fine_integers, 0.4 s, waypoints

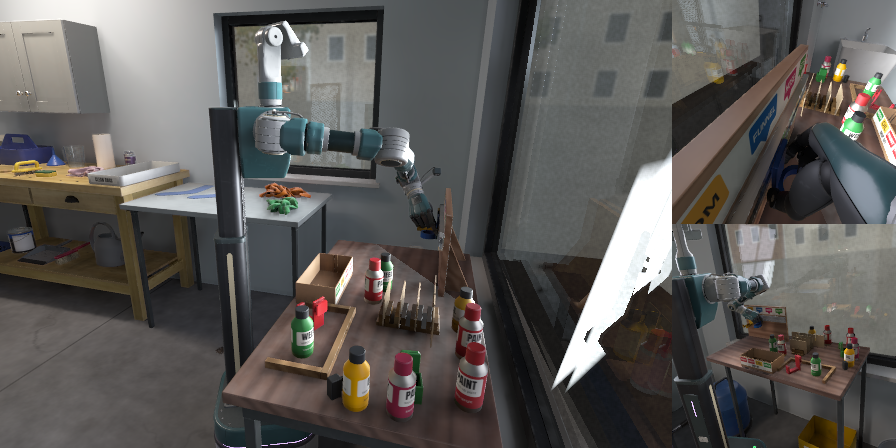R 608 -93 138, 47 -22 -86, -38 -92 2, 21, tips 15 21 124, 15 71 125, 6 44 63, -10 42 56, -22 42 51. Base. Camera 86 -1282 560, 14 94 -31, 99 -14 2
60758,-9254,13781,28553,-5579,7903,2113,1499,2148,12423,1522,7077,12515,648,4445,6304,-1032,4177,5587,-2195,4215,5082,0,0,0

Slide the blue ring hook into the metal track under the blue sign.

60785,-9235,13817,28681,-5663,7878,1932,1499,2135,12426,1522,7085,12519,649,4447,6296,-1055,4200,5575,-2153,4215,5065,-16,-42,-4
